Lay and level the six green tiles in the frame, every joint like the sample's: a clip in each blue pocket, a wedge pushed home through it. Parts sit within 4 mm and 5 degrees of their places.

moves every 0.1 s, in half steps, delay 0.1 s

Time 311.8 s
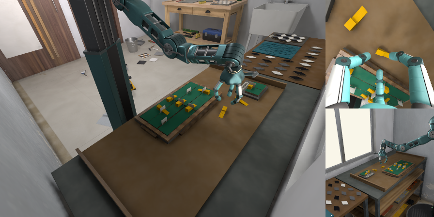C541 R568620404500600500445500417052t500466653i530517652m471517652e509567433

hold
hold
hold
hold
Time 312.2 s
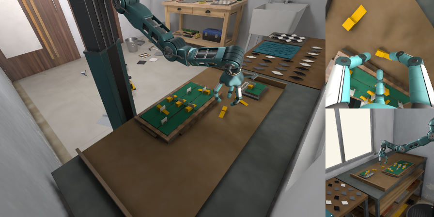C541 R568621404500600500445500417052t500466653i530517652m471517652e510569433

hold
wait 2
R500518502500498500500t500505500i496498500m504498500
R500536504
R500546504500498500500t500505500
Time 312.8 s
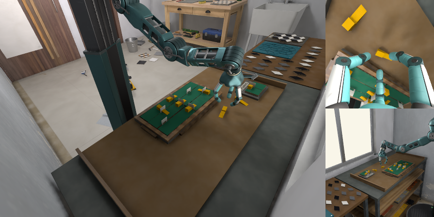C541 R569623404500600500445500417050t500467653i529517652m471517652e510569433

R502546502t500505500i496498500m504498500
R502544500t500505500m504498500
R500538500t500505500i496498500
R500524500t500505500i496498500m504498500
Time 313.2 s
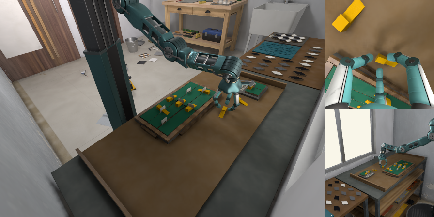C541 R569632404500600500446500416038t500474653i525514652m476514652e510569433

Rt500505500i496498500m504498500
Rt500505500i496498500m504498500
Rt500505500i496498500m504498500
Rt500505500i496498500m504498500
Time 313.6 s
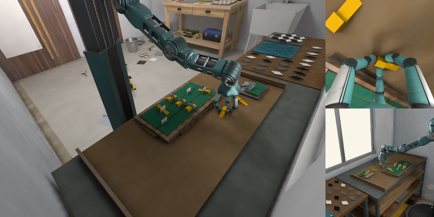C541 R569635404500600500446500416027t500481653i520512652m480511652e510568433

Rt500505500i496498500m504498500
Rt500505500i496498500m504498500
Rt500501500i499500500m501500500
Rt500504497i495497497m505497497
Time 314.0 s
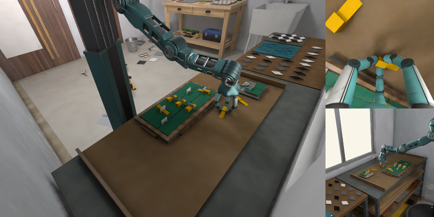C541 R569635404500600500446500416019t500486653i517510653m483510653e510568433

Rt500508495i490494494m511494494
Rt500511494i486492492m514492492
R500496500i487493493
R498474498500512500500t500509496i488493494
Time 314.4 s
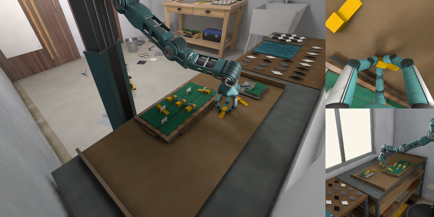C541 R569635404500600500446500416016t500487651i516509651m485509652e510568433

R493446495500526500500
R474426484500546500500
R451422472500560500500
R422448457502572502500
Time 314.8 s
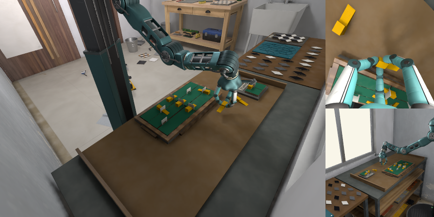C541 R566624402500600500428500431015t500488652i516509651m485509652e506574434

R400478443502576502500
R390498436500576502500
R390502436500576502500
R390502436500576502500
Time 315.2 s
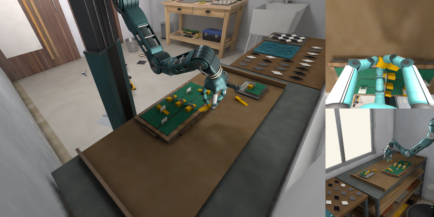C541 R549619392500600501405500470015t500488652i516509651m485509652e493585434

R390500436500576502500
R390500436500576504500
R392502436500574504500
R398512439498570502500
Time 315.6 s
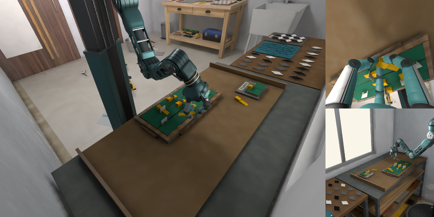C541 R523619377499600502405499530015t500488652i516509651m485509652e481591434

R409524448498566502500
R441538467498550504500
R472544484498534502500
R494534497500516502500
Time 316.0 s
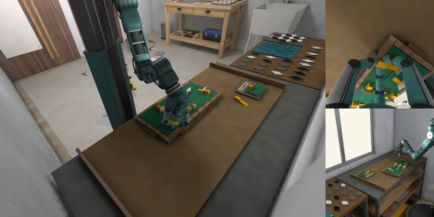C541 R507624368499600502425498566015t500488652i516509651m485509652e473593434

hold
hold
hold
hold
Rt500508496i487494494m513494493
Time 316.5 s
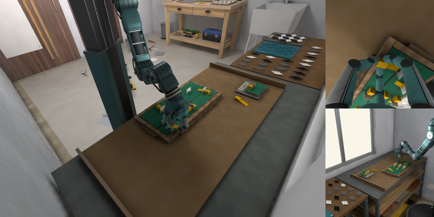C541 R507627368498600502428497570015t500488652i516509651m485509652e473594436

Ri487494494m513494493
Ri487494494m513494494
Ri487494494m513494494
Ri487494494m513494494
R500500500498500500500i487494493m513494493
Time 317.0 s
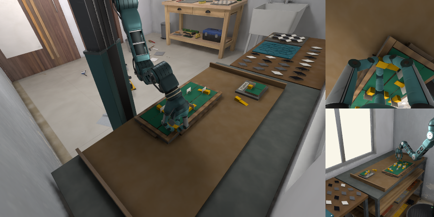C541 R507627368498600502428497569015t500488652i516509652m485509652e473594436

R496502504496502498500i487494493m514494493
R495502509494504497500i487494493m514494493
R491500509494504499500i487494494m514494493
R491500509i487494494m514494493
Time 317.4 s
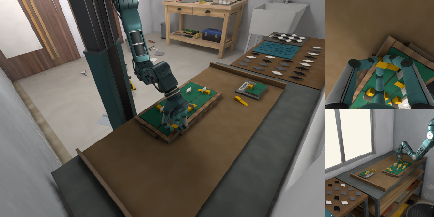C541 R506628369499600500429500570015t500488652i515509651m485509652e472596438

R491500509i487494494m514494493
R493500509i487494493m514494493
R493502509i487494493m514494493
R491502509i487494493m514494493
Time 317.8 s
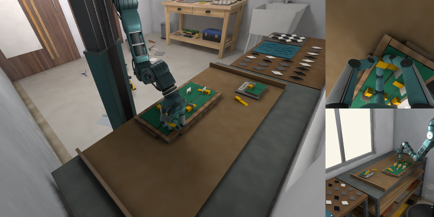C541 R504628370499600498430501571015t500488652i516509652m485509652e471598440

R491502509i487495494m514494493
R493500509i487495494m514494493
R493502509i487495494m514494493
R489502509i487495494m514494493
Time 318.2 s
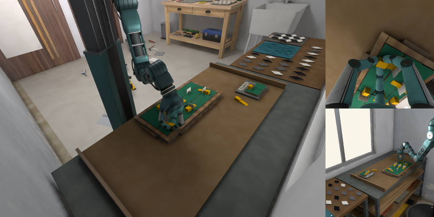C541 R503628372499600498430501571015t500487652i515509651m485509652e470599442

R489502509i487495494m514494493
R489502509i487495494m514494493
R489502509i487495494m514494493
R489500511i487495494m514494493
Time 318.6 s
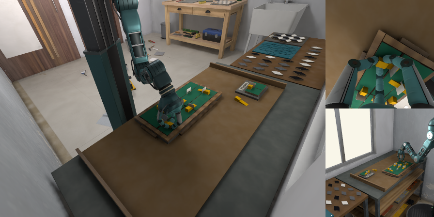C541 R501628374499600498430501571015t500487652i515509651m485509652e469600443

R489500511i487495494m514494493
R489502509i487495494m514494493
R489500509i487495493m514494493
R491500511i487495493m514494493
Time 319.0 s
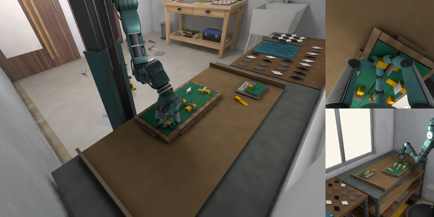C541 R500628375499600498430501571015t500487652i515509651m485509652e468601445

R493500509i487495494m514494493
Ri487495494m514494493
Ri487495494m514494493
Ri486495493m514494493
